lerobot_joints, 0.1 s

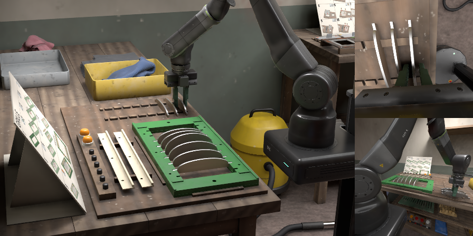R joints 43 44 88 0 48 47, 382 -388 893, 0 0 -100, -100 -1 0, 23. Torso joints 469. Base. Camera 968 1551 1625, -26 -89 -36, -96 28 0
{"j1.pos": 42.7, "j2.pos": 43.9, "j3.pos": 87.7, "j4.pos": -0.4, "j5.pos": 48.3, "j6.pos": 46.9, "grip.pos": 21, "t1.pos": 469.2, "forward.pos": 0.0, "left.pos": 0.0, "turn_left.pos": 0.0}

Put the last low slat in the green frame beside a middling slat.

{"j1.pos": 42.7, "j2.pos": 43.9, "j3.pos": 87.7, "j4.pos": -0.4, "j5.pos": 48.3, "j6.pos": 46.9, "grip.pos": 3, "t1.pos": 469.2, "forward.pos": 0.2, "left.pos": -0.1, "turn_left.pos": 0.0}
